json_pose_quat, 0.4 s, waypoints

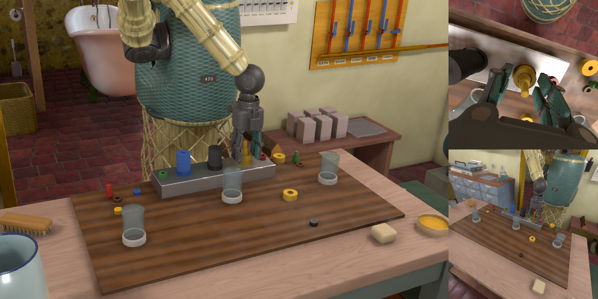R 627 -10 90, 0 1 -100, -10 100 0, 51. Camera 1878 -522 731, -85 30 -42, 32 95 3
{"arm": {"position": [0.627, -0.010, 0.090], "rotation": [0.002, -0.049, 0.999, 0.002], "gripper": 0.051}}

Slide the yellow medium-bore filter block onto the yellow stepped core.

{"arm": {"position": [0.627, -0.010, 0.106], "gripper": 0.052}}
